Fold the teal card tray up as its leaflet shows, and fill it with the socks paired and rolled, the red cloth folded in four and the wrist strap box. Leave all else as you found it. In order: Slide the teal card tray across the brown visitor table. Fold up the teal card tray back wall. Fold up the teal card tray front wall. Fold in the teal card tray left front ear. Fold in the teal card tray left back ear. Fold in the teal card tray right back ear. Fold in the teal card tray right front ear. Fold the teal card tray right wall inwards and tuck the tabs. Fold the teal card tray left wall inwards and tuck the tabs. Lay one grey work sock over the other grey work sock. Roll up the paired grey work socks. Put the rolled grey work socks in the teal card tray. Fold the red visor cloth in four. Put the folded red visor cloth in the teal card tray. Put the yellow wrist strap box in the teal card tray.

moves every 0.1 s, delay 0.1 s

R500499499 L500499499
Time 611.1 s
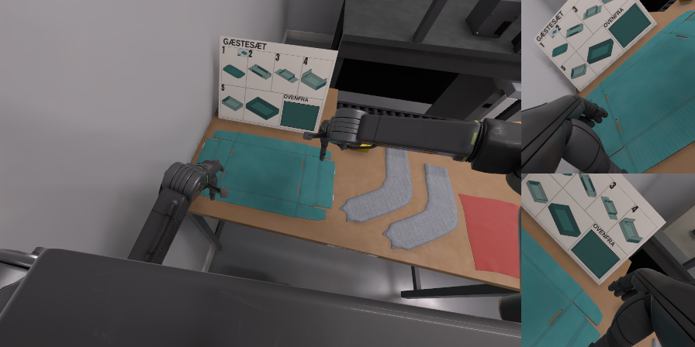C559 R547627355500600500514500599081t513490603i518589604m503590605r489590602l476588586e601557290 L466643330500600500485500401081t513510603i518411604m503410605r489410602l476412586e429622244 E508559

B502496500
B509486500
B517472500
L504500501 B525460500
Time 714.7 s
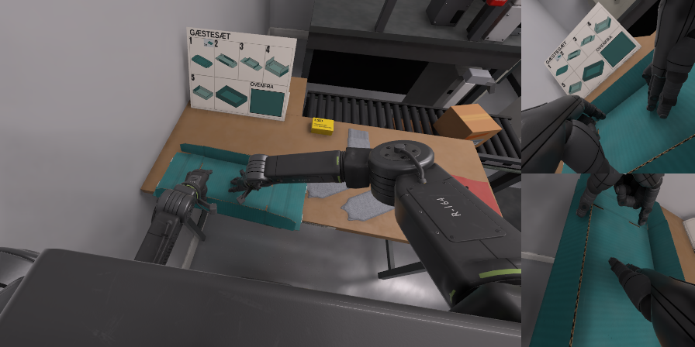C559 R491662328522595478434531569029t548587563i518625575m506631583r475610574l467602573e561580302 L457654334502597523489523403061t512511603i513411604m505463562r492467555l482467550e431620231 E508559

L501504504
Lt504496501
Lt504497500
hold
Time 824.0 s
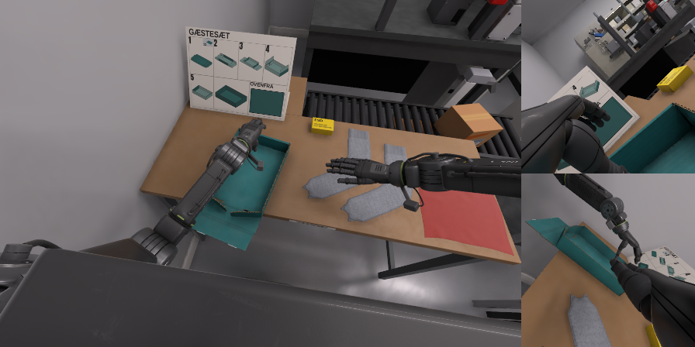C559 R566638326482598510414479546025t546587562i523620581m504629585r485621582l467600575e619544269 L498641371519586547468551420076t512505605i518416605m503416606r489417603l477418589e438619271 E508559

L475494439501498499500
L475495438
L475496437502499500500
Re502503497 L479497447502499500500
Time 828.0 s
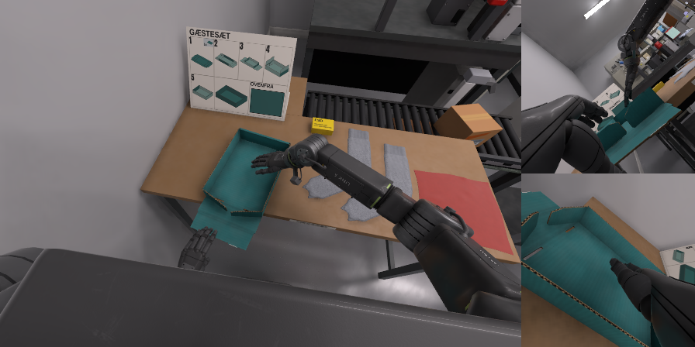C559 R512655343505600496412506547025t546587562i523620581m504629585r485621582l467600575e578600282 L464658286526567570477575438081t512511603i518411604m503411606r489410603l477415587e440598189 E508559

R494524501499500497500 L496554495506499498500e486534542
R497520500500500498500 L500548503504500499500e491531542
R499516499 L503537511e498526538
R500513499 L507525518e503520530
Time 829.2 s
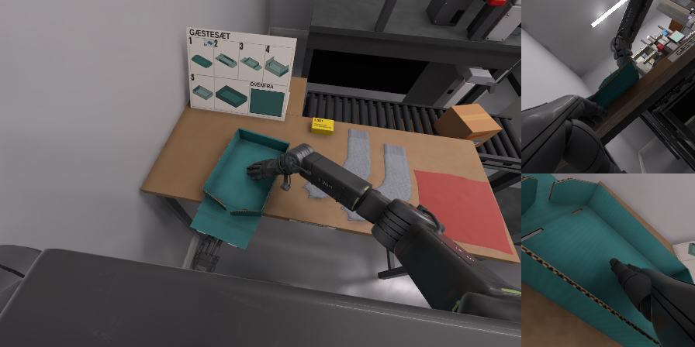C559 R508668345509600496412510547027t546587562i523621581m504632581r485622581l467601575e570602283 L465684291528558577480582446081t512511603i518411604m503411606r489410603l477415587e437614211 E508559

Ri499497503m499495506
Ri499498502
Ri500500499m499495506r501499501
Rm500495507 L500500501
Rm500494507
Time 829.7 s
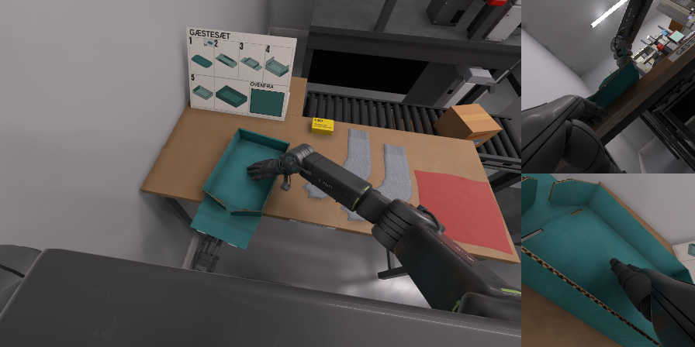C559 R508668345509600496412510547026t546587562i522620582m504632582r485622582l467601575e571602283 L465684291528558577480582446081t512511603i518411604m503411606r489410603l477415587e437614211 E508559

Rm500493508r500499501
Rm499494507r500499502
Rm499492509 L500500500
Rm499491510r500500501
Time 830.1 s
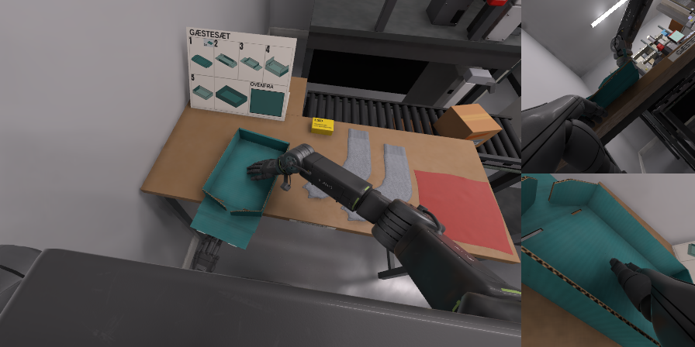C559 R508667345509600496412510547026t546587562i522620581m504631582r485621582l467601575e571602283 L465684291528558577480582446081t512511603i518411604m503411606r489410603l477415587e437614211 E508559

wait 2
Rm500491510
Rm500490510
Rm500490511
hold
Rm499489511r500500499
Rm499490510
hold
Rm500489511
Rm500488511
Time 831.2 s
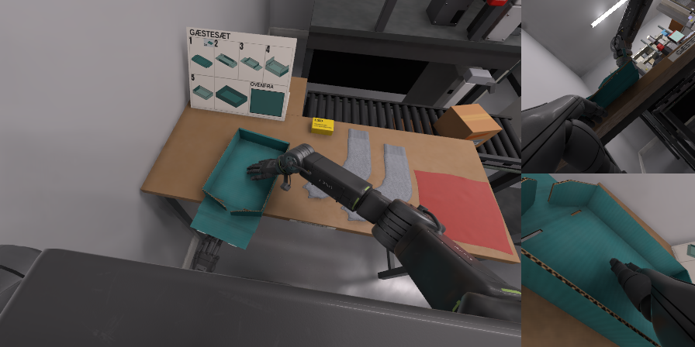C559 R508667345508600496412509547025t546587562i522620581m504630584r485620584l467601575e571602283 L466684291528558577480582446081t512511603i518411604m503411606r489410603l477415587e437614211 E508559

Rr500502497
Rm500488512
Rm500488512r500502496
R502506498r500502496 L500497500
R502507498r500502496 L500493500
Rr500502495 L500487500
Rm500487513 L500481499e488491487
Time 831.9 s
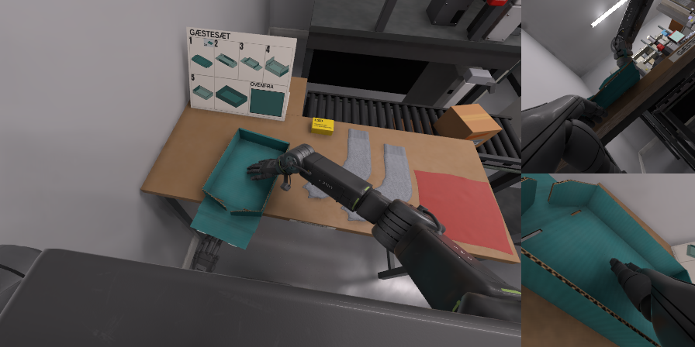C559 R508667345508600496412509547025t546587562i522620581m504630584r485621583l467601575e571602283 L466683292528558577480582446081t512511603i518411604m503411606r489410603l477415587e437614211 E508559

Rr500503495 L499476499e482487485
Rm500486513r500501500 L499472498499499500500e477484484
Rr500498503 L500470499498500501500m500499499e476482483
Rr500498503 L501468500497500501500e477482484
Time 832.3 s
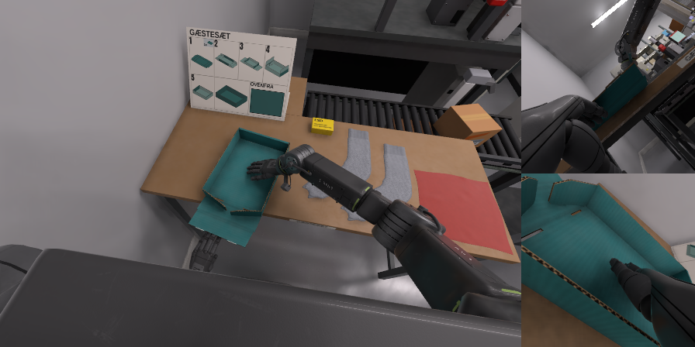C559 R508667345508600497412508547026t546587562i522620581m504630584r485624578l467601575e571603283 L465677291528558576480581445081t512511603i518411604m504411606r489410603l477415587e433611206 E508559

Rm500485514 L502468503497500501500m500498499e481483485
L503468505496500501500m500496499
L504469509495500501500
L505470512495500502500
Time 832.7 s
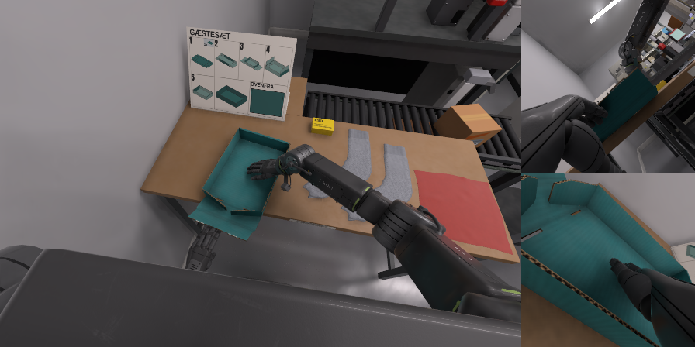C559 R508667345508600497412508547025t546587562i522620581m503630584r485622581l467601575e571603283 L466668292527561574479579442081t512511603i518411604m504413606r489410603l477415587e427605201 E508559

Rm500484515 L507472515495500502500m499494499
L507473517495500502500m499493499
L508477519494500502500
Rm501484515 L509480521494500502500m500494499
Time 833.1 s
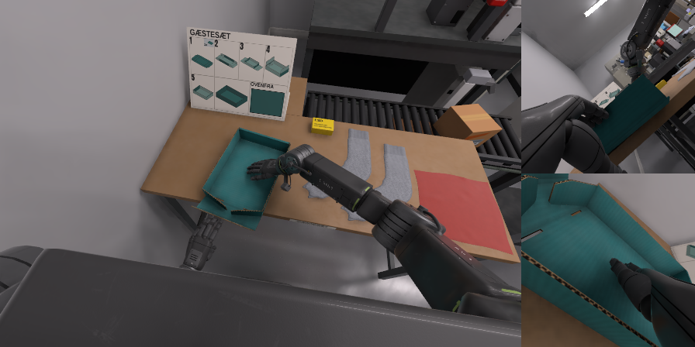C559 R508667345508600497412508547025t546587562i522620581m503630585r485622581l467601575e571603283 L467659296526567570477574437081t512511603i518413605m503412605r489410603l477415587e426602198 E508559

L509484521495500502500i499497499
Rm501483515 L508488519496500502500
L505493513
L503496507498500501500i500501500m500502500
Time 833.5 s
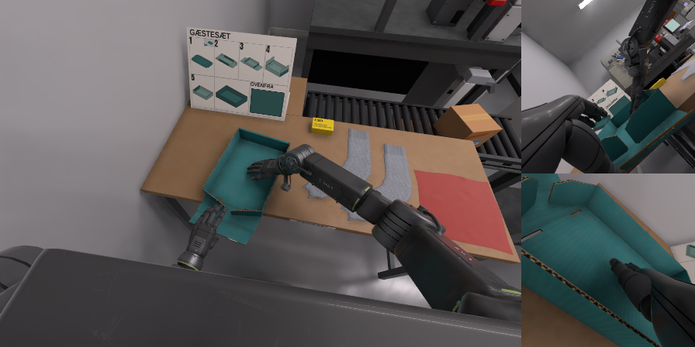C559 R508667345507600497412508547025t546587562i522620581m504630585r485622581l467601575e571603283 L470654302524571566476570433081t512511603i517410604m503406605r489410603l477414587e427603199 E508559

Lm500504501
hold
hold
hold
Rm501483515
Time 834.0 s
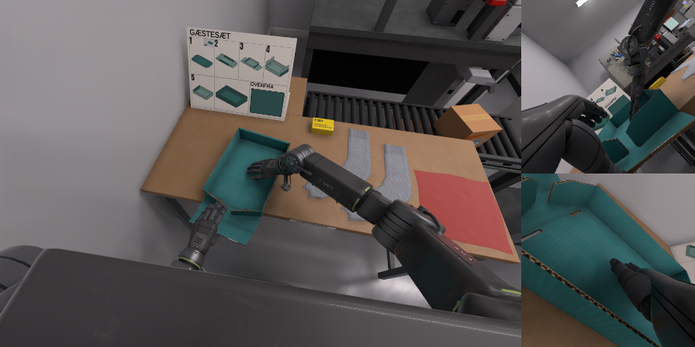C559 R508667345507600497412508547025t546587562i522620581m504629585r485622581l467601575e571603283 L470653303524572565475569432081t512511603i517411604m503410605r489410603l477414587e428604199 E508559

hold
L500500501
L501501501
hold
hold
Rm500482515
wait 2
L501500505501500500500
L503500509502500499500
L505501513
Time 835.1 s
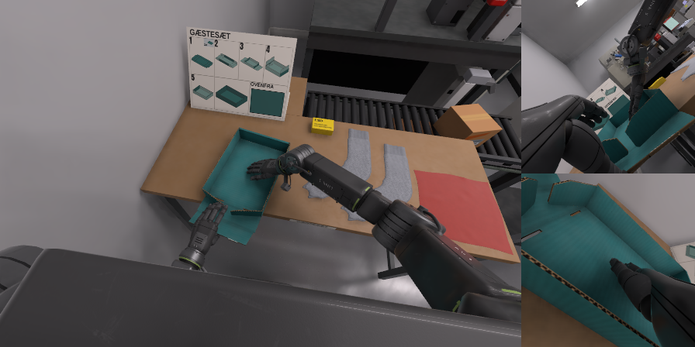C559 R508667345507600497412508547025t546587562i522620581m503629585r485622581l467601575e571603283 L471653303524572565475570432081t512511603i517411604m503410605r489410603l477414587e428604199 E508559

L506499515
Rm501483515 L506491516
L507481517t501497501
L507474516499500501500t501497501
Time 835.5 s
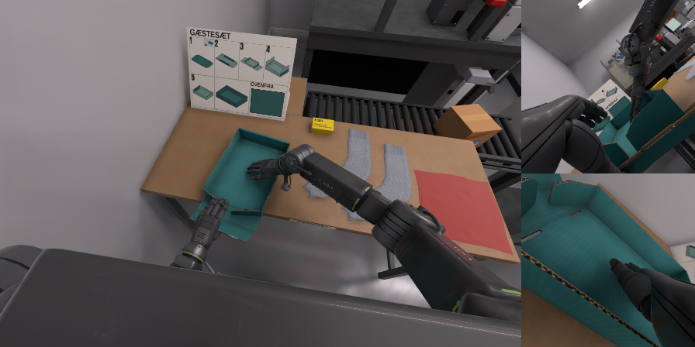C559 R508667346507600497412508547025t546587562i522620581m503629585r485622581l467601575e571603283 L472653307524571566476571433081t512512603i517411604m503410605r489410603l477414587e429606202 E508559

L507471517498500501500
Rm501482516 L508472519498500501500
L509474521497500501500t501498501
L510477524
